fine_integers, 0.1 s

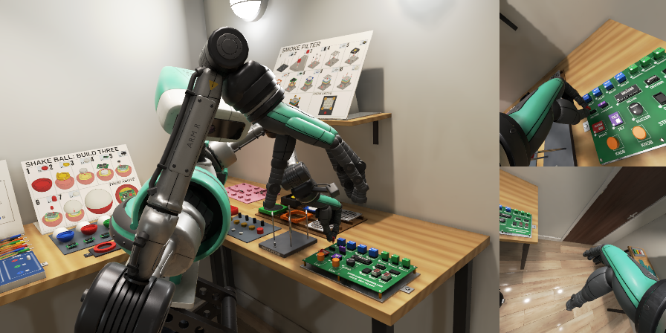R 299 -434 327, 0 -1 -100, 100 0 0, 96, tips 15 -12 123, 21 106 124, 4 106 125, -13 107 122, -28 104 102. L 446 10 67, 4 3 -100, -81 -59 -5, 0, tips 15 -39 125, 16 -55 126, 6 -44 66, -10 -41 59, -22 -40 54. Base. Camera 190 -928 486, 5 98 -21, 99 -7 -9
29935,-43399,32664,22159,22160,-123,9600,1495,-1204,12306,2112,10565,12424,395,10633,12532,-1254,10669,12163,-2815,10436,10223,44601,1017,6658,-27625,14021,-421,0,1491,-3924,12484,1607,-5514,12597,639,-4408,6615,-967,-4099,5908,-2154,-4037,5353,0,0,0

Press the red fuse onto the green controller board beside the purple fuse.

29918,-43379,32683,22159,22160,-124,9600,1492,-1200,12307,2112,10562,12425,393,10631,12533,-1256,10666,12164,-2816,10434,10224,44624,906,6122,-27761,13692,-500,3,1582,-4628,12283,1709,-4832,12384,635,-4403,6598,-973,-4111,5898,-2130,-4038,5343,-1,8,0
